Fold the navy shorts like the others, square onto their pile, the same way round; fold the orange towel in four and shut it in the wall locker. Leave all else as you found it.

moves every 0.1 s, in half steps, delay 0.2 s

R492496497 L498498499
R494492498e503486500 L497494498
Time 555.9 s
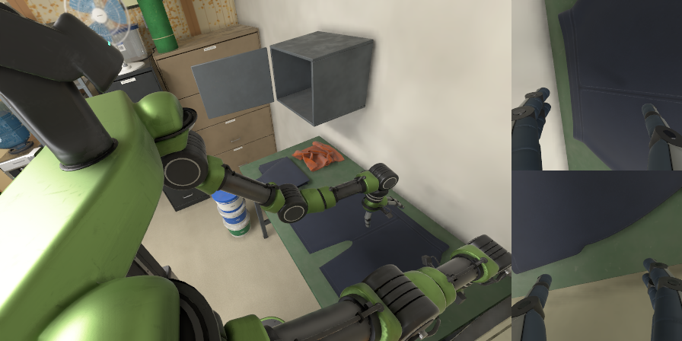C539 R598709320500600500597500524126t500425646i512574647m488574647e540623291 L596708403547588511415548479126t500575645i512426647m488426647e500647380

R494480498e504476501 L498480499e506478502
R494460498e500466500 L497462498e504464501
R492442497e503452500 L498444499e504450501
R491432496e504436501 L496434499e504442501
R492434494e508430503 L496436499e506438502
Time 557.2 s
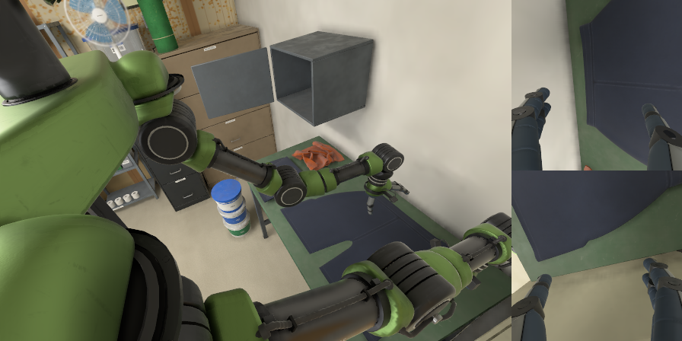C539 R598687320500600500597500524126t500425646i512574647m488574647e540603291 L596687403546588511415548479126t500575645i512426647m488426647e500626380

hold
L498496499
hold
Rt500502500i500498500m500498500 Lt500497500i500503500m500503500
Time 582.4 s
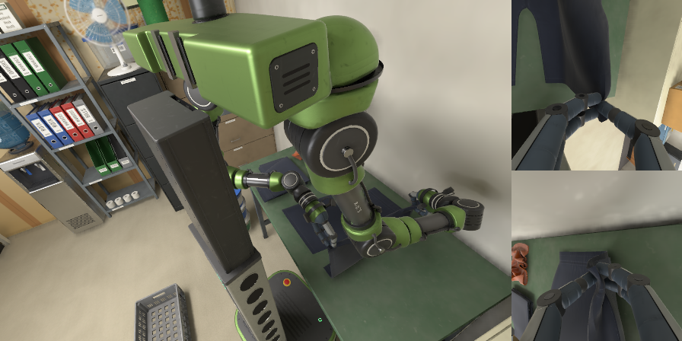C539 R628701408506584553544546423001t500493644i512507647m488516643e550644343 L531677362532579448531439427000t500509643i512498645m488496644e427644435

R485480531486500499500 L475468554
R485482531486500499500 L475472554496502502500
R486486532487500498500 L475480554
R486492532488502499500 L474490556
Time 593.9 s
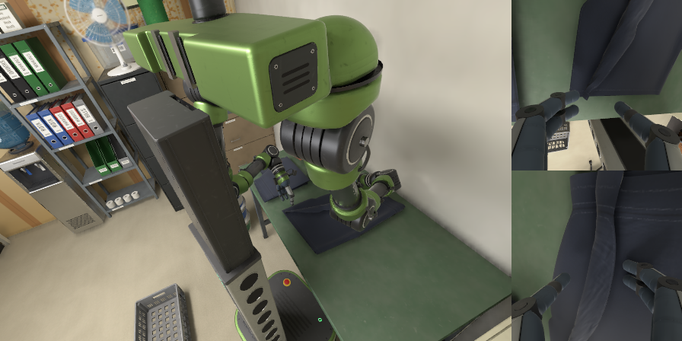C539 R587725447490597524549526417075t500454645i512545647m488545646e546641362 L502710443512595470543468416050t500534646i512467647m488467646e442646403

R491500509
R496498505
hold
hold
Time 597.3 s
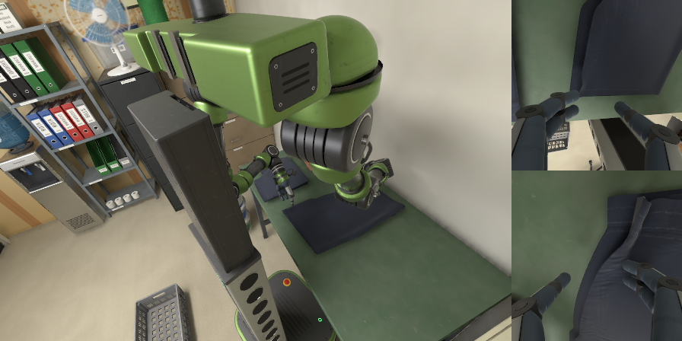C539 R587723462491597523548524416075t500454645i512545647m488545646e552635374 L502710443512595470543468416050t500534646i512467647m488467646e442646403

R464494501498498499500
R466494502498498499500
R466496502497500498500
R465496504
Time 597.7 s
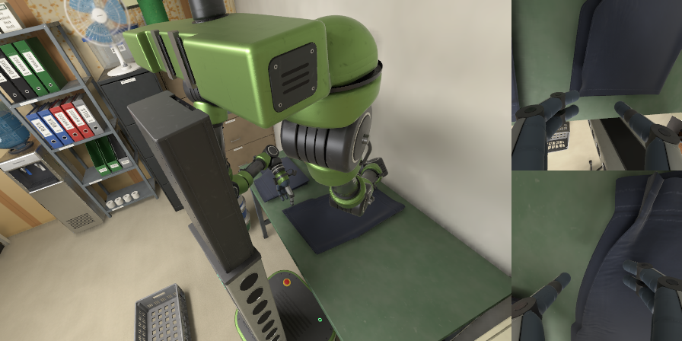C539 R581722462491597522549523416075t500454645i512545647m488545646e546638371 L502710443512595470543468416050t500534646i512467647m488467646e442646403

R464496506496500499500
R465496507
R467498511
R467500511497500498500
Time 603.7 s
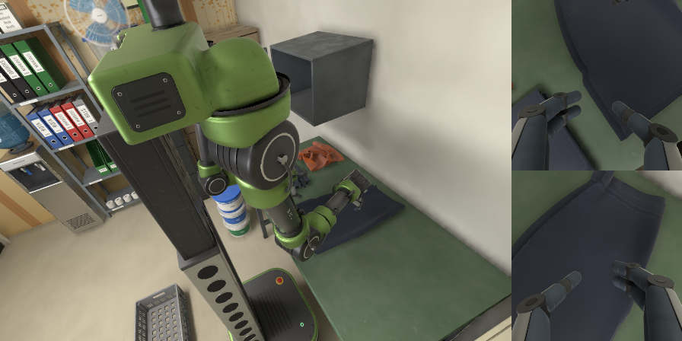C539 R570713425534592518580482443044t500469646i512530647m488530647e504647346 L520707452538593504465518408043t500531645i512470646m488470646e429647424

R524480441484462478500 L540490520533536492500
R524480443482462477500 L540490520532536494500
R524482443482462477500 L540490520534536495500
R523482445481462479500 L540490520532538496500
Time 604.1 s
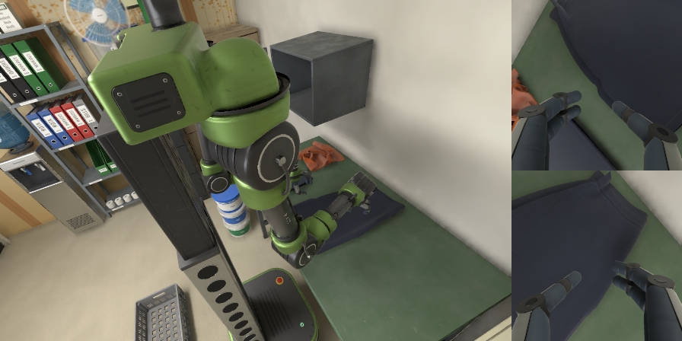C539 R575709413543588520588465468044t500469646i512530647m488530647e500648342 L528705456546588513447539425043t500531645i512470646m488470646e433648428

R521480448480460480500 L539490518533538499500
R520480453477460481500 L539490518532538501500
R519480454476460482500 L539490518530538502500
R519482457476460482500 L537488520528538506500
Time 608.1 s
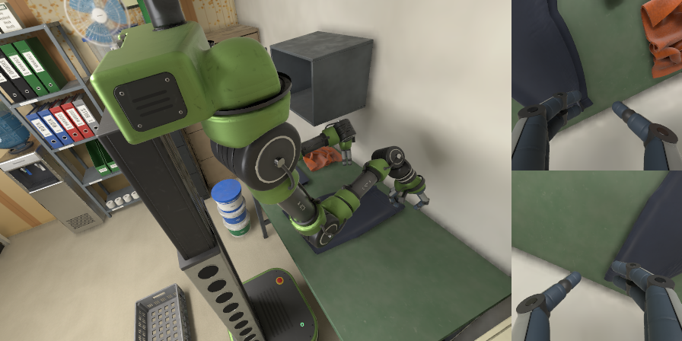C539 R611686397515599506418509557044t500469646i512530647m488530647e517642353 L580686475514599506525490596043t500531645i512470646m488470646e482642440

R510490537491452506500 L535492476501544508500
R510492540492452507500 L536492474500544510500
R512494541492452507500 L537494473501544508500
R513494544494452508500 L538496471499544509500
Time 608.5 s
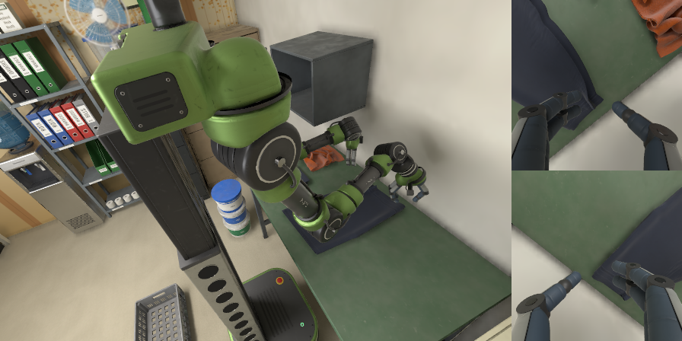C539 R613685404509600503404508527044t500469646i512530647m488530647e522640356 L587685470508600503552493585043t500531645i512470646m488470646e488640440

R516496546495452506500 L540496472500546507500
R516496549496452505500 L543498472500546507500
R519498551496452505500 L544498470498546506500
R518500553498454506500 L545500469498544506500
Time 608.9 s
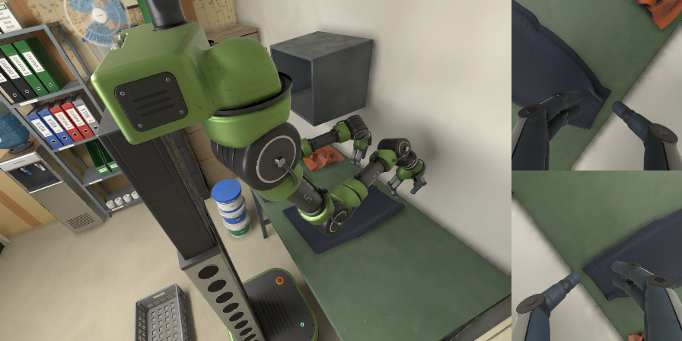C539 R615685411504600501400504503044t500469646i512530647m488530647e525638359 L593685466504600502571496571043t500531645i512470646m488470646e492637440

R518500553498458506500 L544500467496542505500
R514500545499468504500 L537500473498532503500
R510500534499478502500 L525500479499522502500
R503500520 L512500487500512500500
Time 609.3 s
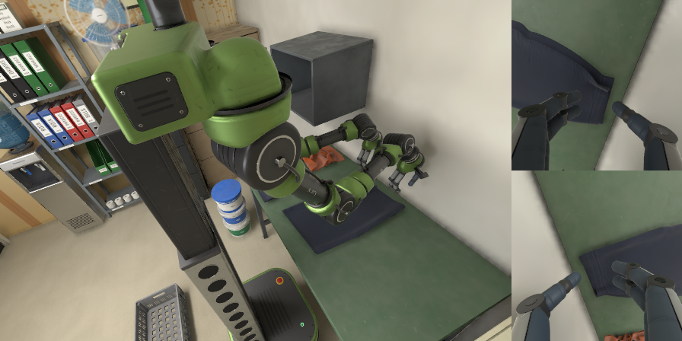C539 R619685421500600500403500474044t500469646i512530647m488530647e532632364 L602685461500600500588500548043t500531645i512470646m488470646e500632441

hold
hold
hold
hold
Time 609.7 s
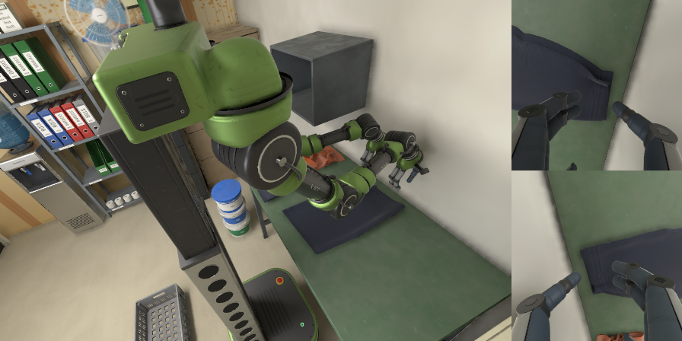C539 R620685424500600499405500470044t500469646i512530647m488530647e533631366 L604685459500600500590500544043t500531645i512470646m488470646e501631441

hold
R498502499 L500502500
R498512499e504512501 L498512499e506510502
R498528499e504528501 L498528499e504526501
R498546499e504544501 L497544500e504544501
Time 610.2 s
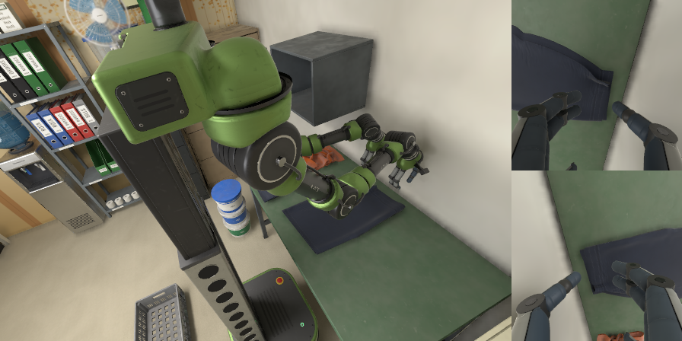C539 R620685424500600500405500470044t500469646i512530647m488530647e533631366 L604686459500600500590500544043t500531645i512470646m488470646e501631441

R498558499e504550501 L497558500e504550501
R498564499e504552501 L497564500e504552501
R498560499e503552500 L498560499e504552501
R498556499e503552500 L498556499e504552501
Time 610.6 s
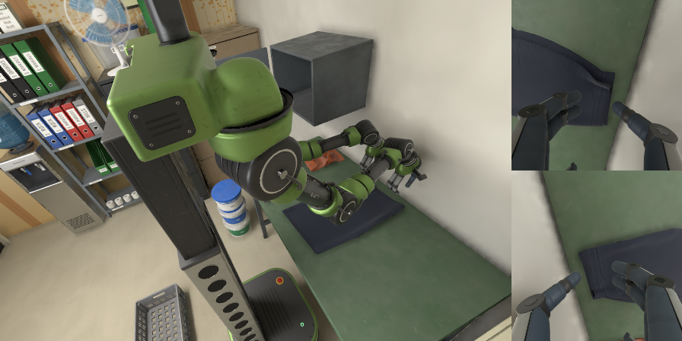C539 R620694423500600500405500470044t500469646i512530647m488530647e534637366 L604694459500600500590500544043t500531645i512470646m488470646e502638441

R496554499e504552501 L498554499e504552501
R496552499e503552502 L498552499e504552501
R497552500e503552502 L498552499e504552501
R498552499e504552501 L498552499e504552501
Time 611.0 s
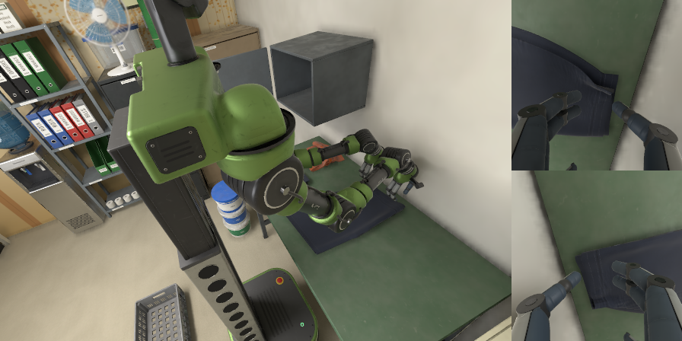C539 R620705423500600500405500470044t500469646i512530647m488530647e533649366 L604705459500600500590500544043t500531645i512470646m488470646e501649441

R498550499e504552501 L498550499e504552501
R498540499e504552501 L497540500e504552501
R498526499e504536501 L497524500e503536502
R498510499
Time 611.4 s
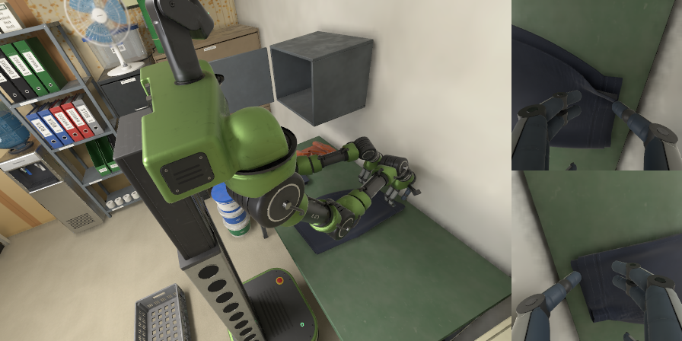C539 R620713423500600500405500470044t500469646i512530647m488530647e533656366 L604713459500600500590500544043t500531645i512470646m488470646e502656441

hold
L497500498
hold
hold
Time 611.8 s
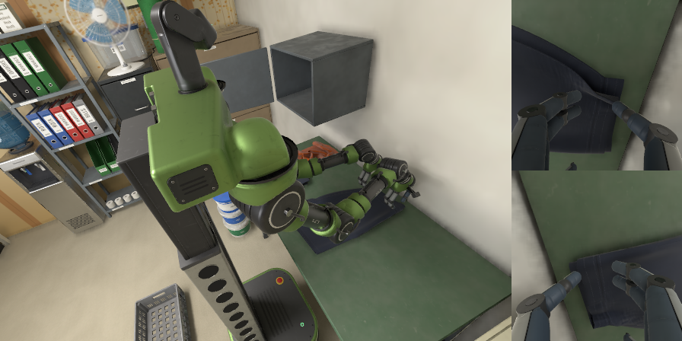C539 R620715423500600500405500470044t500469646i512530647m488530647e533661366 L604715459500600500590500544043t500531645i512470646m488470646e502661441

hold
R500500500 L501500498
R501502498 L502502497
R504506498502498501500 L509506494500502500500
R507510498 L514510491
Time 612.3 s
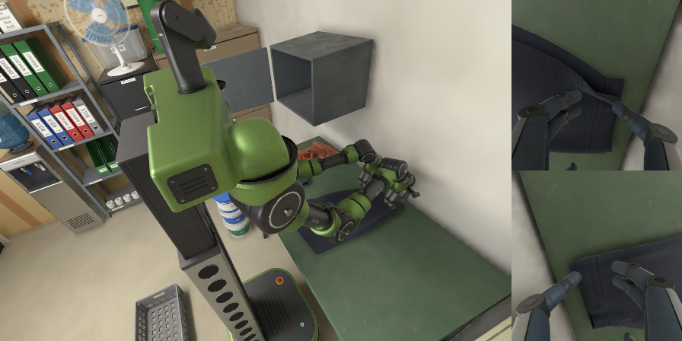C539 R620715423500600500405500470044t500469646i512530647m488530647e534661366 L604715459500600500590500544043t500531645i512470646m488470646e502661441

R510514500502496501500 L521512488
R512514501 L522516487499502502500
R512514501500496500500 L523516489499504502500
R512514501 L519518491
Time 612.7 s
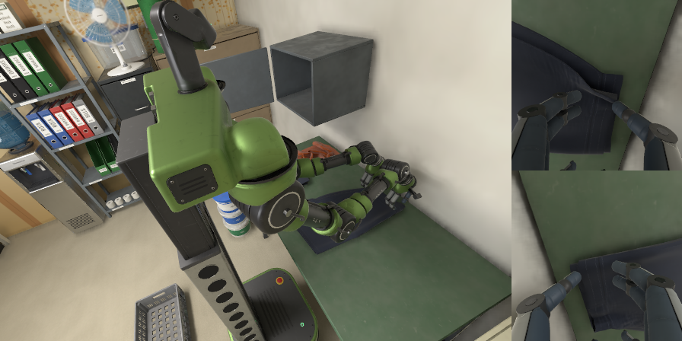C539 R621717423499600500405499468044t500469646i512530647m488530647e535660366 L607717458500600500590500543043t500531645i512470646m488470646e504659440

R510514500499496502500 L516518495
R509512501 L514520495500502500500
R508510503 L513520499499504502500
R508510503500498503500 L510522503
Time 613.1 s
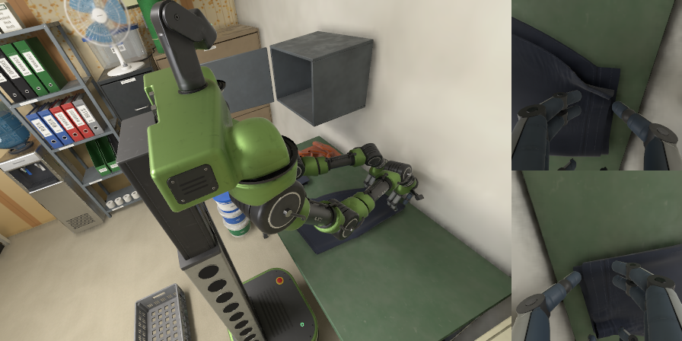C539 R624720424499600500406499467044t500469646i512530647m488530647e537658367 L610721456499600499591501541043t500531645i512470646m488470646e508656440

R509508504499498504500 L509522504498502503500
R508508506499496504500 L506524505498502503500
R505508506498496503500 L504518505498502503500
R502508507 L499514504
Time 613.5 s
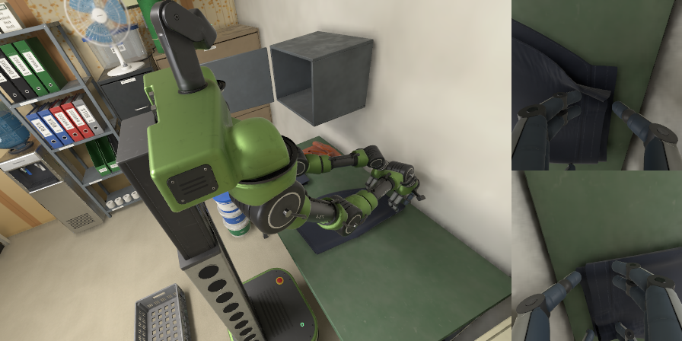C539 R625722425497600499406497465044t500469646i512530647m488530647e540656368 L613725457497600499592503540043t500531645i512470646m488470646e513652441

R501506513499498502500 L496506509500502503500
R497506518500498503500 L491504513500502503500
R493506522500498503500 L489502519
R493506522 L487502521499502502500
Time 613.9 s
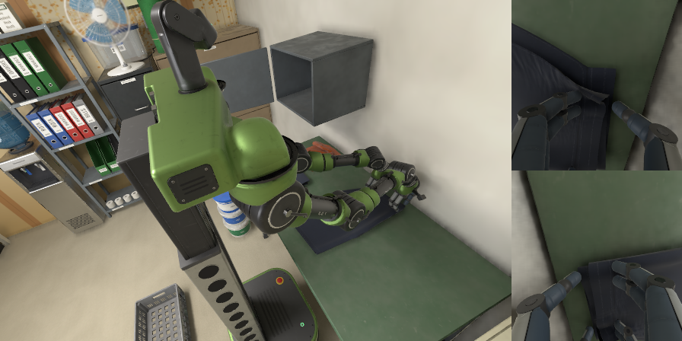C539 R626724426495600498407495464044t500469646i512530647m488530647e542652370 L613727458495600498592505539043t500531645i512470646m488470646e516649442

R493508520499498502500 L490502520499502502500
R495510516 L490502517499502502500
R493514512499498502500 L492504514499502502500
R496516509499500502500 L492504511
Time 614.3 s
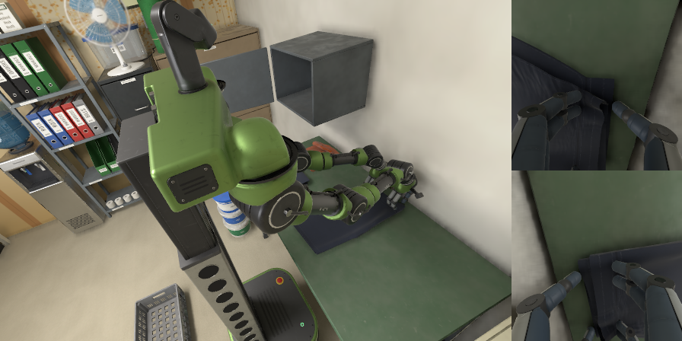C539 R626725430494600498407493463044t500469646i512530647m488530647e544649373 L612728461494600497592507537043t500531645i512470646m488470646e515649444

R496516505 L492506507499500502500
R496516502499500502500 L494504505
R496512499 L495504504
R496506499 L493504502m500499500
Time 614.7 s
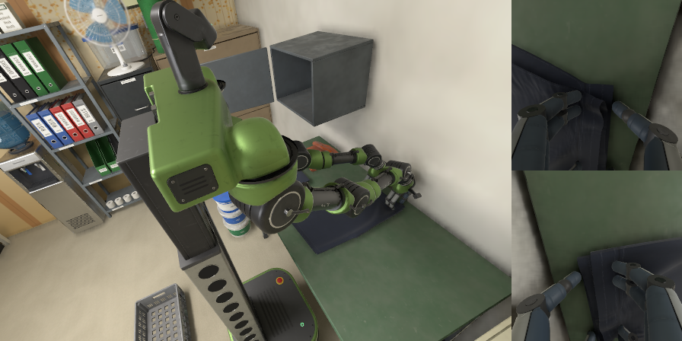C539 R625729432493600497408492463044t500469646i512530647m488530647e548643377 L611729463493600497593508537043t500531645i512470646m488470646e516648445

R497504498
hold
L494504501500500503500t500501501
Lm500499501
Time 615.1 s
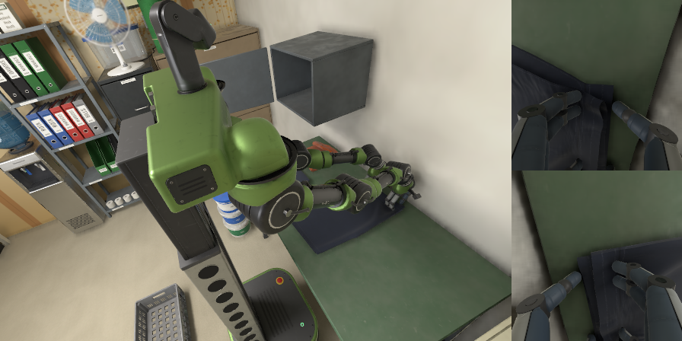C539 R625729432492600497408492462044t500469645i512530647m488530647e549642378 L611729463493600497593508537044t500531645i512470646m488470646e516648445

hold
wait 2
R492504497t500505500i500495500m500495500 L493506500t500495500i500505500m500505500
R491504496500500503500 L490506500
R489504495t500505500i500495500m500495500 L487506498499500502500t500495500m500506500
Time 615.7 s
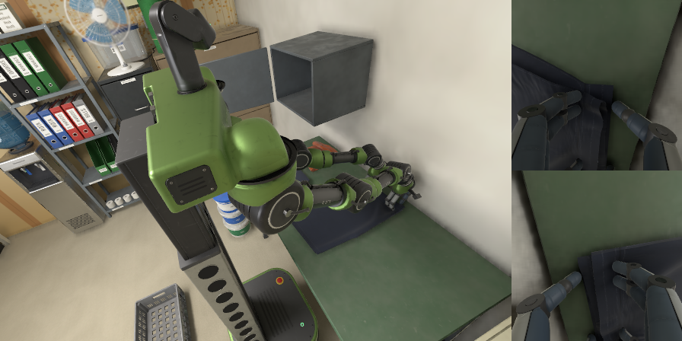C539 R626729432492600497408492462044t500469645i512530647m488530647e549641378 L611729463492600497593508537043t500531646i512470646m488470647e517647445

R488504493t500505500i500495500m500495500 L485506497498500503500t500495500i500505500m500506500
R488504493499500502500t500505500i500495500m500495500 L485506497t500495500i500505500m500506500
R488504493t500505500i500495500m500495500 L487506498499500504500t500495500i500504500m500506500
R488504493498500503500t500505500i500495500m500495500 L487506498t500495500i500504500m500506500
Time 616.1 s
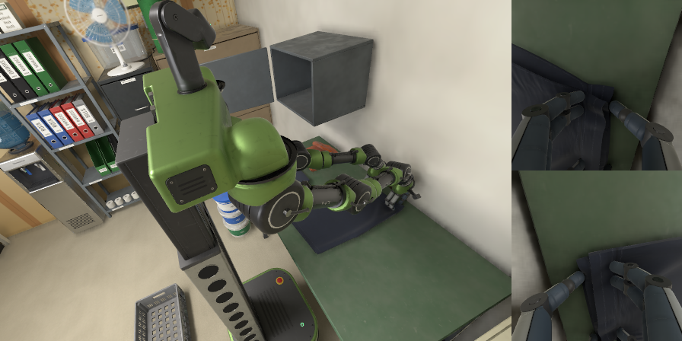C539 R625729432491600497408491462033t500475645i512525647m488525647e548643377 L610729463492600496592509537033t500525646i512476646m488476647e515648445

R488504493t500505500i500495500m500495500 L487506498t500495500i500504500m500506500
R488506493t500505500i500495500m500495500 L485506497500500503500t500495500i500504500m500506499
R488506493t500505500i500495500m500495500 L485506497499500504500t500495500i500504500m500506499
R488506493499502502500t500505500m500495500 L486508495t500494500i500504501m500506500
